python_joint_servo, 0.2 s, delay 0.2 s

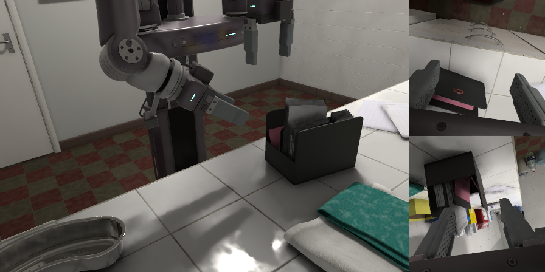R joints 25 46 24 82 -116 -65 33, 497 -195 1108, 20 80 -56, -96 27 5, 60. L joints -31 28 10 99 0 43 31, 414 -24 1173, 0 0 -100, 0 100 0, 94. Torso joints 904. Camera 933 -531 1332, -76 47 -45, 55 83 -6
right.servo_j([0.440, 0.802, 0.423, 1.436, -2.030, -1.132, 0.578])
right.gripper.move(0.060)
left.servo_j([-0.541, 0.491, 0.172, 1.725, -0.001, 0.754, 0.542])
left.gripper.move(0.094)
torso.move(0.904)

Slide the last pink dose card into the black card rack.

finish()
